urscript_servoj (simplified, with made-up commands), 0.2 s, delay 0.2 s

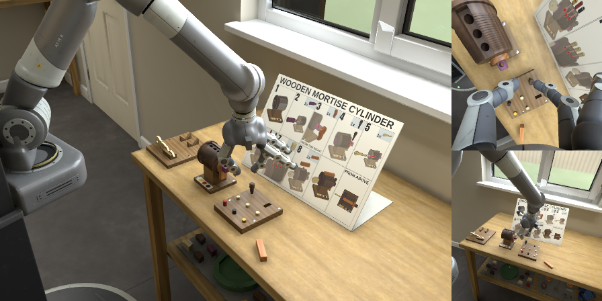R joints 35 27 -15 106 10 55 -39, 466 -365 901, 18 8 -98, 75 -65 8, 26, tips 0 -26 176, 30 124 157, 0 24 178, -30 124 158. Torso joints 693. Camera -364 -1014 1597, 64 56 -52, 66 -75 0
servoj([0.6161, 0.4780, -0.2615, 1.8433, 0.1735, 0.9590, -0.6847])
rq_move(211)
set_thumb([0.000, -0.026, 0.176])
set_index([0.030, 0.124, 0.157])
set_middle([0.000, 0.024, 0.178])
set_ring([-0.030, 0.124, 0.158])
set_torso([0.693])

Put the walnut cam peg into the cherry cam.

servoj([0.5399, 0.5467, -0.3350, 1.7971, 0.1667, 0.9264, -0.4414])
set_thumb([0.000, -0.025, 0.175])
set_index([0.030, 0.125, 0.157])
set_ring([-0.030, 0.125, 0.157])
